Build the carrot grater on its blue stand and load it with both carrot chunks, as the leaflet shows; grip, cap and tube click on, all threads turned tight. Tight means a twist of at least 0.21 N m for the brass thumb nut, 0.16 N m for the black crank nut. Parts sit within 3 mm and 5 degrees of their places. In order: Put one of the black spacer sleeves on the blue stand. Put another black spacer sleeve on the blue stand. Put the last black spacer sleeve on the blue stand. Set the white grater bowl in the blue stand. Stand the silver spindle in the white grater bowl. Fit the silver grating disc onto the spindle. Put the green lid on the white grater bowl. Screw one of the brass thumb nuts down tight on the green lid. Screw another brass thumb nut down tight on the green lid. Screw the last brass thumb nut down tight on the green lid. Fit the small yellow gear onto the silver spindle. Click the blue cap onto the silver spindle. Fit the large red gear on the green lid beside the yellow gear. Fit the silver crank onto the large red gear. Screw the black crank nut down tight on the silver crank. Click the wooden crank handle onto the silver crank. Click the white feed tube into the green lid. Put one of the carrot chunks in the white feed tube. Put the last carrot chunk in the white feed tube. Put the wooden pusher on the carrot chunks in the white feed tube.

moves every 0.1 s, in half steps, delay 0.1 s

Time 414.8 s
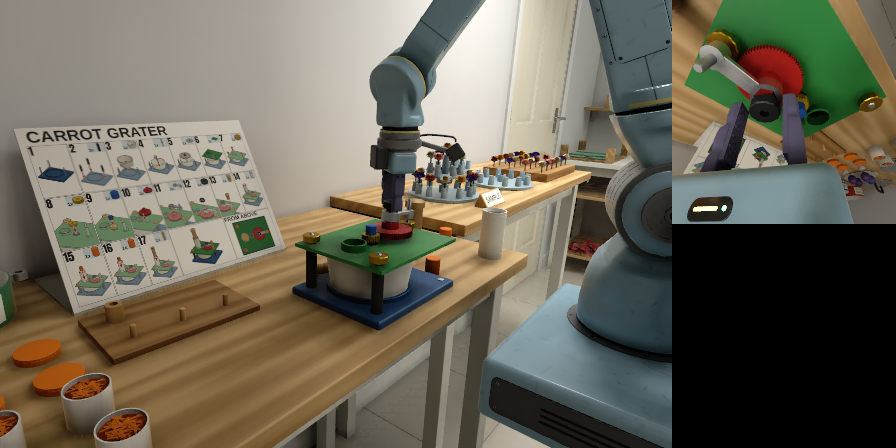C516 R529548435500600500539500408037e577438405

R510500507500416500500
R508500510500418500500
R508500510500418500500e506500506
R507500512500414500500
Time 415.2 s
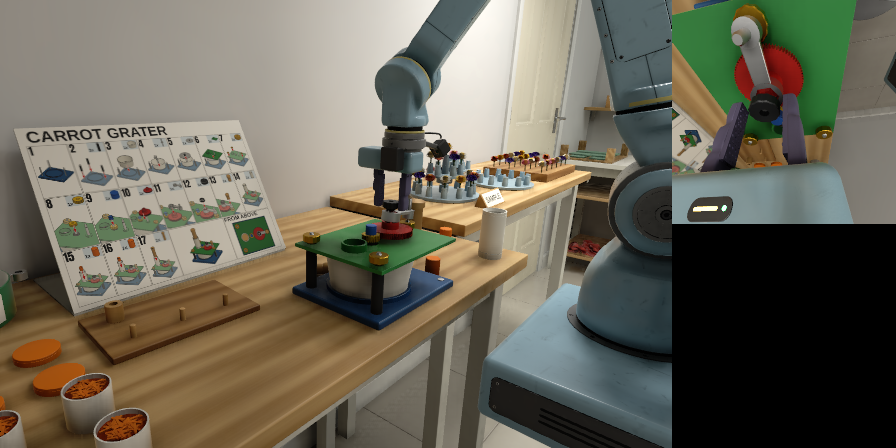C516 R531548437500600500586500449037e579437407

R505500511500414500500
R501500513500416500500
R499500512500416500500
R497500512500416500500
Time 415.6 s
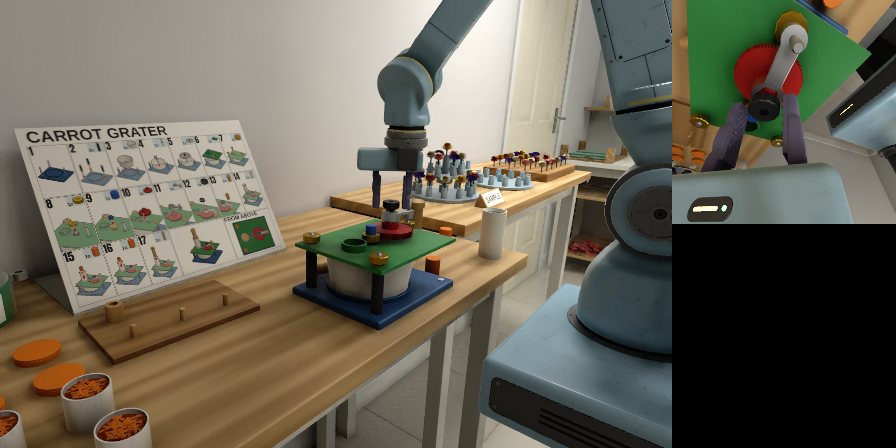C516 R532548440499600500599501511037e580438410

R497500512501420498500
R497500508501436498500
R497500505498454499500
R497500505498462499500
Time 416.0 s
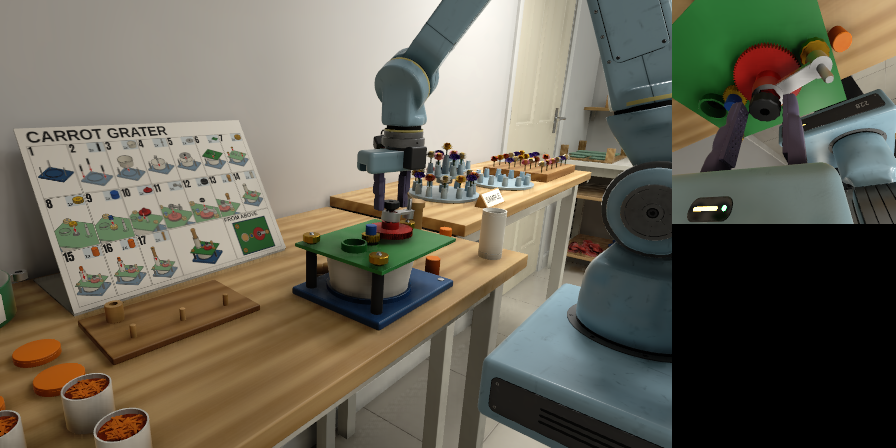C516 R531548441500600500583500556037e580438413

R497502505500462500500
R496502502500466500500e512504525
R497502501500468500500e521506543
R496502502500468500500e524508550
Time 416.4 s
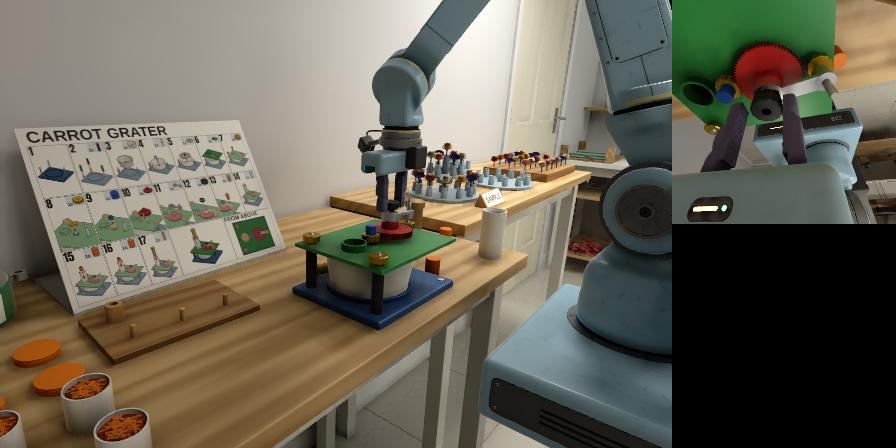C516 R530549442500600500564500577037e582439419

R496502499500468500500e523512552
R494502498498468499500e524516557
R496500499498472499482e522516553
R497500501500484500500
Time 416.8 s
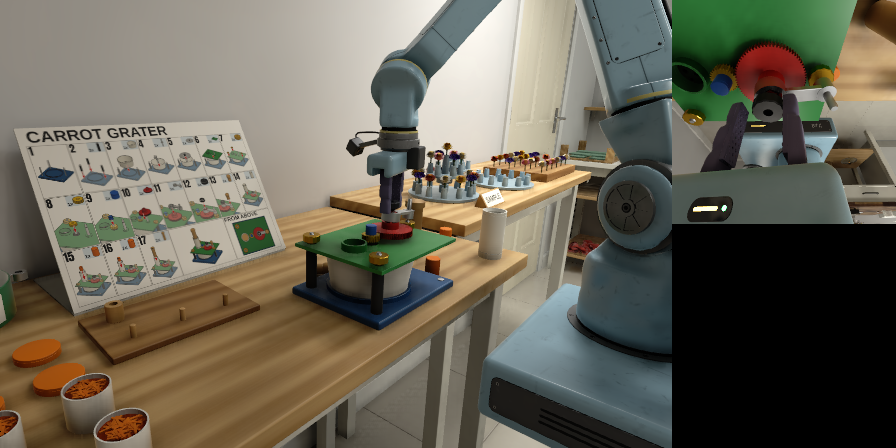C516 R529549442500600500545500589034e587442430

hold
R498500499
hold
hold
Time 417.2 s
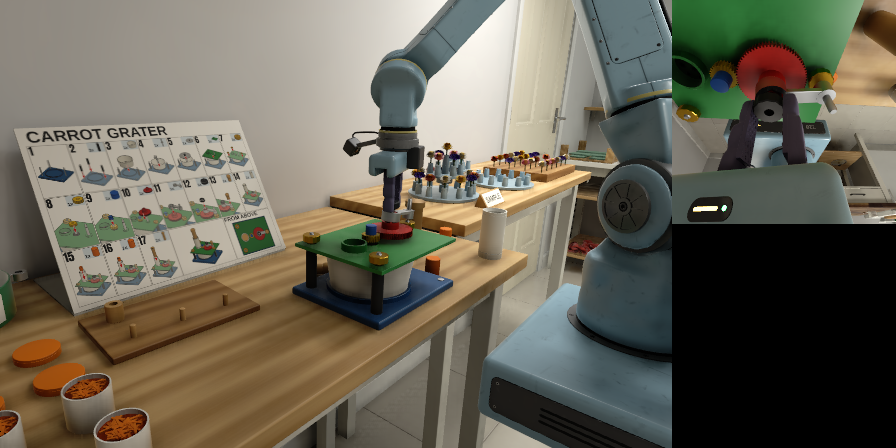C516 R529549442500600500543500590025e587442431

R500500500500500500492
R500502500e503504509
R500504500500510500500e507506514
R504504498500536500500e502502504
R505504496500564500500
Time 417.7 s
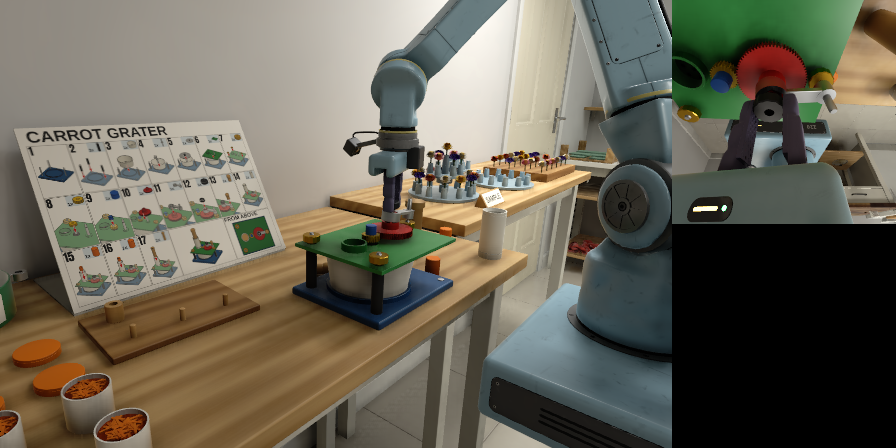C516 R529549442500600500548500588025e588443432

R507502493500590500500
R507502490502604501500
R506502492502604501500
R504502491500598500500
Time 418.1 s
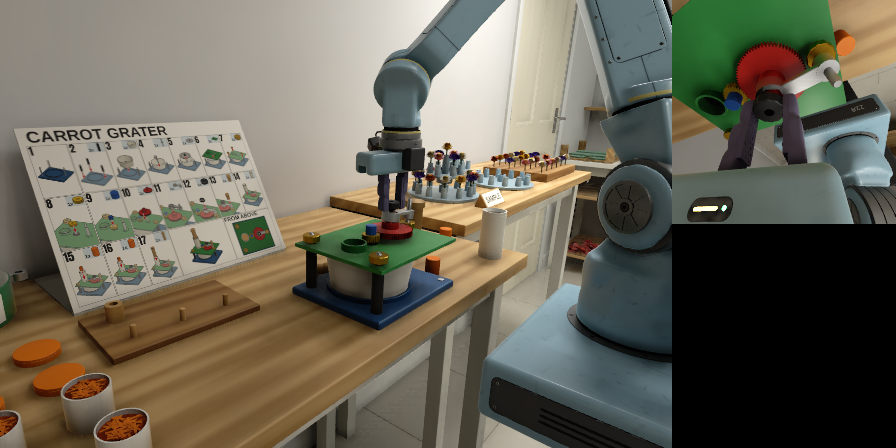C516 R530549440500600500592500538025e586440425

R502502489500598500500
R502502489500604500500
R499502490500606500500
R497502491500606500500
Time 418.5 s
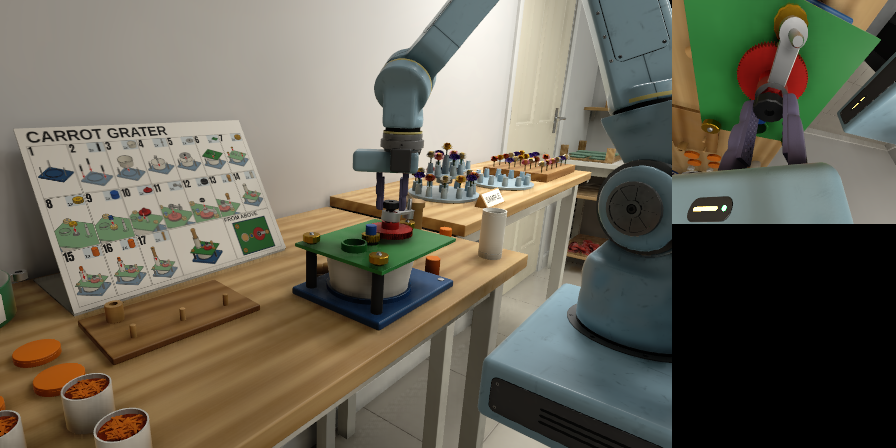C516 R530549438500600500593500464025e584439420

R496500492500604500500
R496500492500606500500
R494500494502606501500
R493500496500608500500
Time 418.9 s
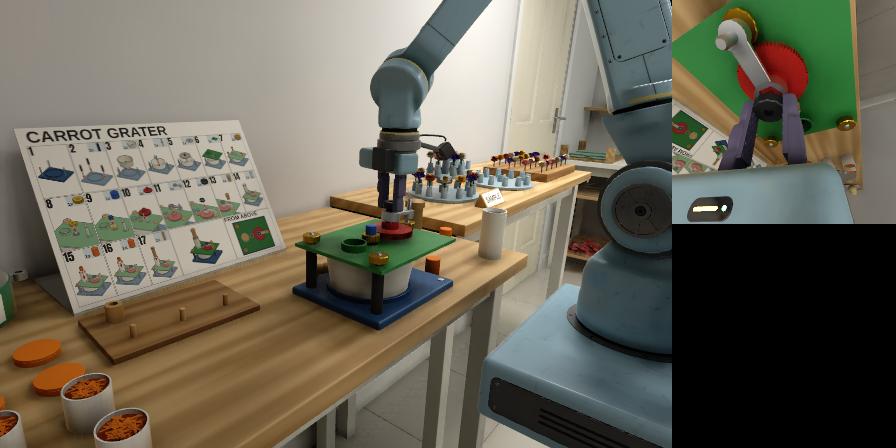C516 R528549436500600500541500409025e581439416

R492500497500608500500
R493500500500608500500
R494500501500608500500
R493500503500612500500
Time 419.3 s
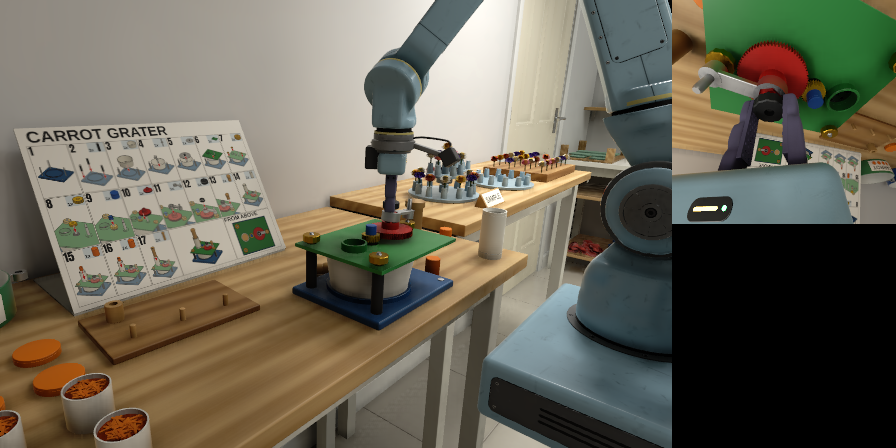C516 R526549437499600500463500407025e577439413

R495500504500612500500
R497500505500612500500
R498500506500614500500
R500500507500616500500
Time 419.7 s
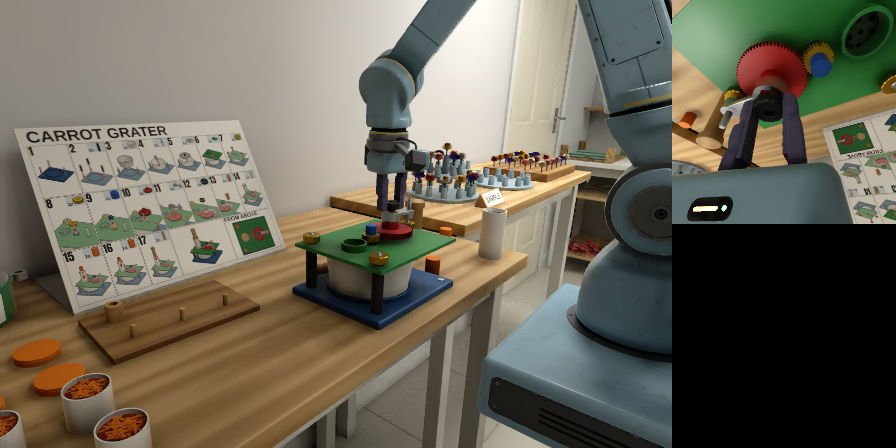C516 R524549439499600501406500465025e574439410

R502498508500616500500
R504498508499616502500
R506498506499616502500
R508498506499614502500
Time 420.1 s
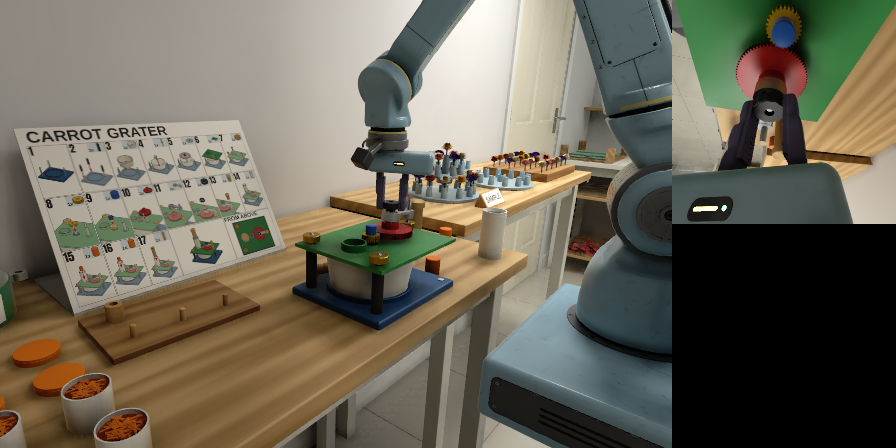C516 R525549441500600501413500549025e572440407

R509498504499612502500
R511498502499616502500
R512498501499616502500
R510498499499612502500
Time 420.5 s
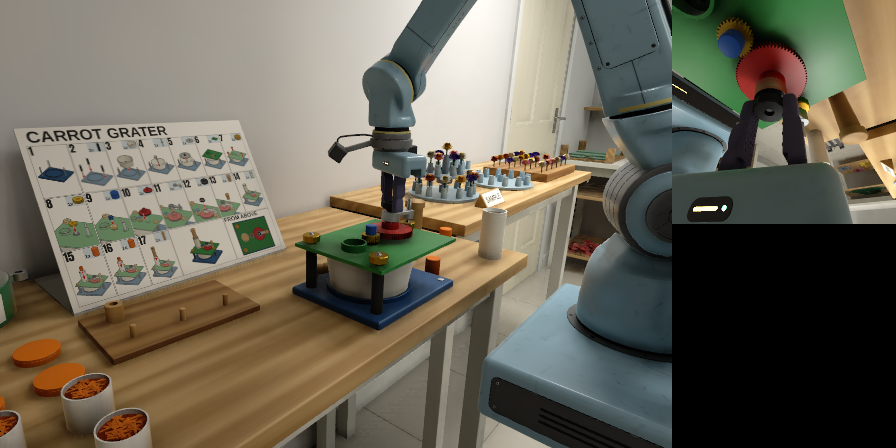C516 R527549442500600500481500598025e570440404

R509498497502612501500
R511498495502616501500
R509498494501610503500
R506498494502588501500
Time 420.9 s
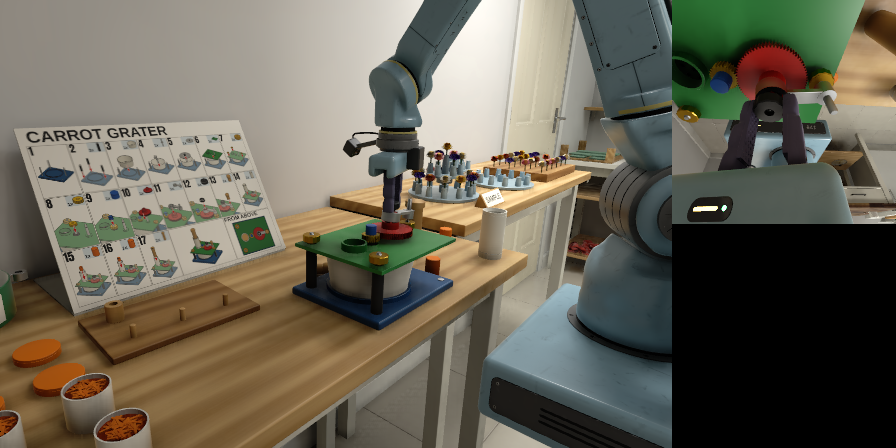C516 R529549442500600500561500579025e569440399

R503498495500560500500
R502498497500546500500
R502498497502542501500
R502498497502542501500
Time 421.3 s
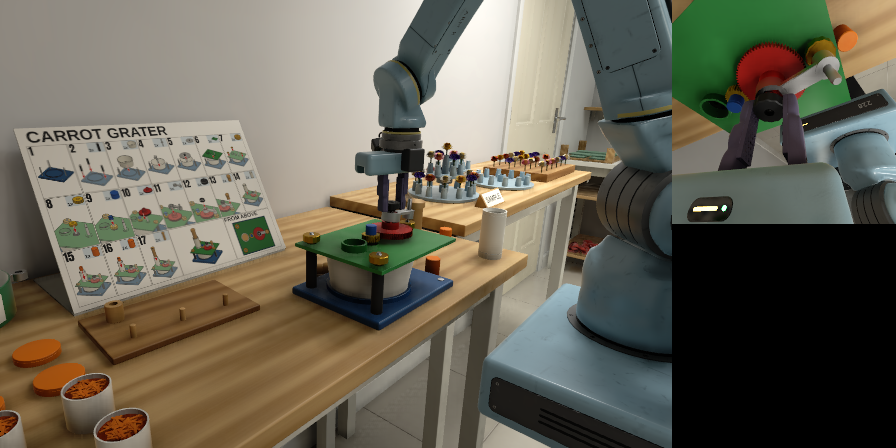C516 R530549440500600500590500543025e563442390

R502496497500544500500
R502496497500548500500
R502496497502536501500
R503496499502516501500
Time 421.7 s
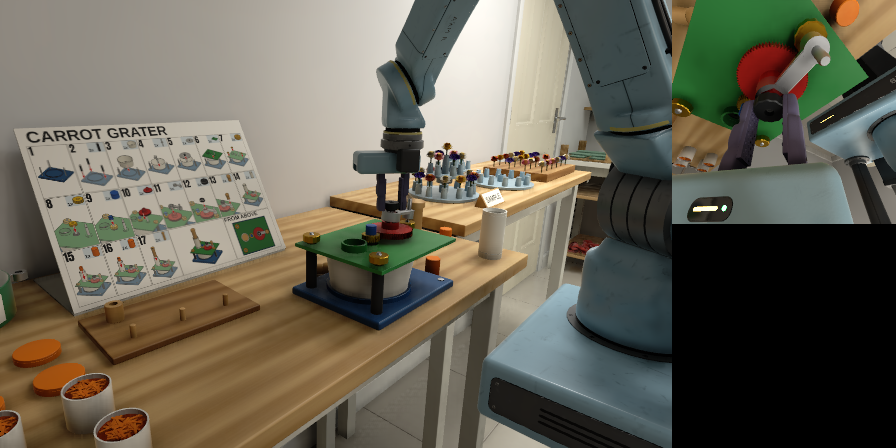C516 R530550439500600500599500511025e552449377

R502496501
hold
R502496501500500500512
Re496504492
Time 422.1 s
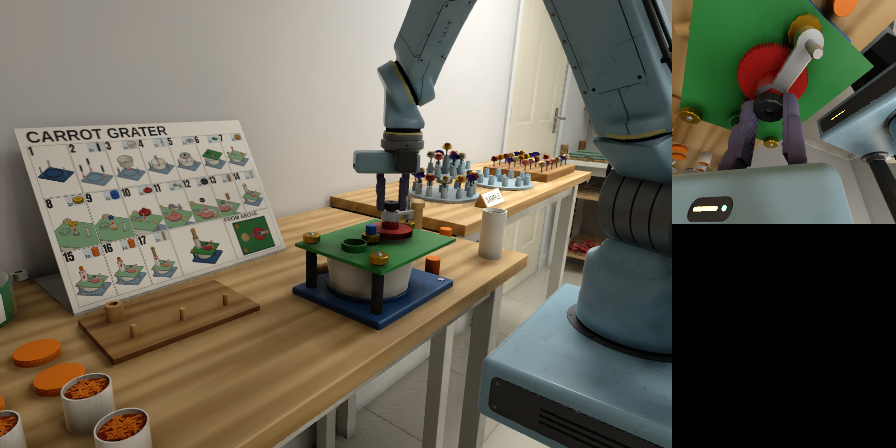C516 R530550439500600500600500508025e551449376

R503498499e493508488
R503500502500482500500e490508491
R504500508500454500500e489508495
R501502510500424500500e503496514
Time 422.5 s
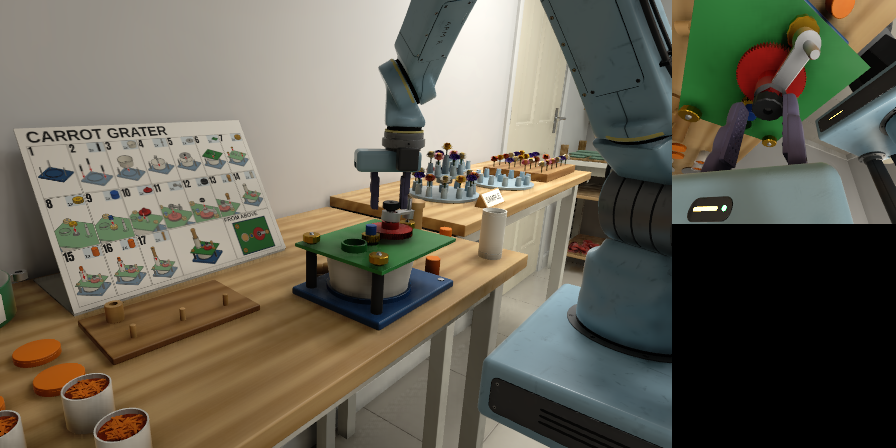C516 R531549440500600500598500517037e549451375

R495502511500402500500
R491500513500388500500
R487500513500388500500
R486500507500388500500
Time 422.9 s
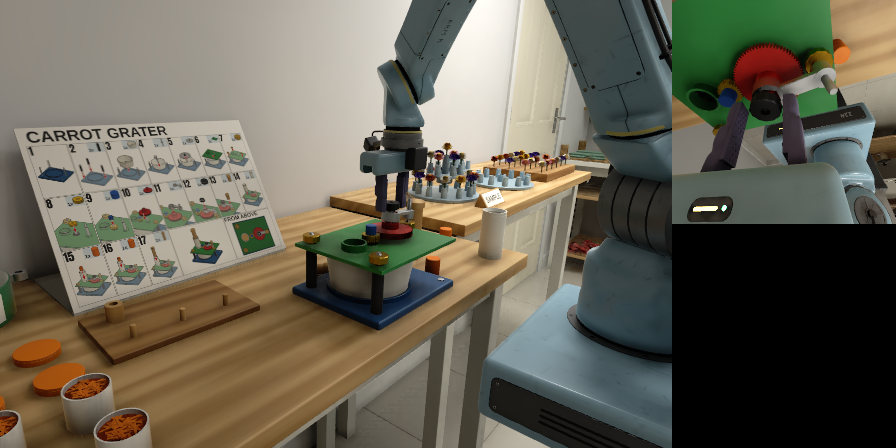C516 R530549442500600500560500580037e555446384

R487498505500386500500
R484498502500388500500
R482500498500388500500
R484500494500386500500
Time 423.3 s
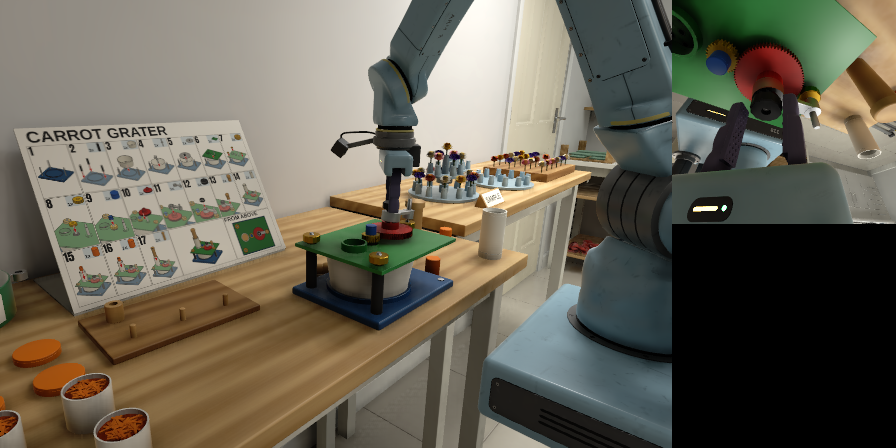C516 R527549443500600500480500598037e561443393

R487500491500386500500
R488500489500388500500
R492500487501388498500
R496500485501388498500
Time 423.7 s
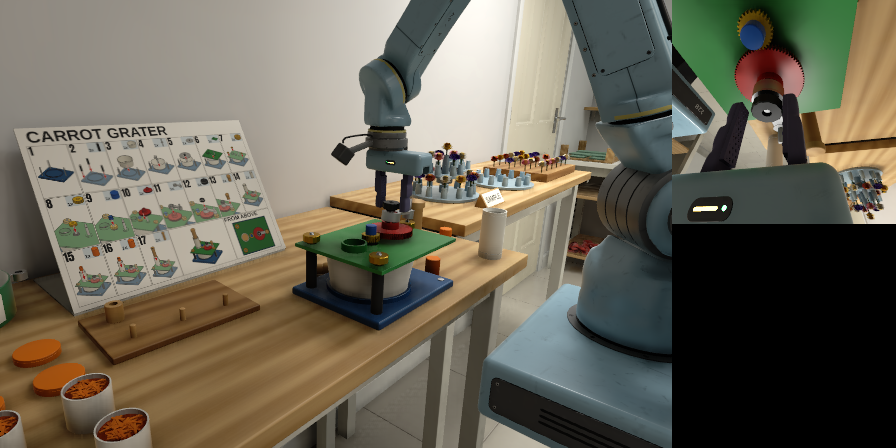C516 R524549441500600500413500549037e565441398

R497500483500386500500
R501500484500388500500
R506502484500390500500
R507500486500388500500
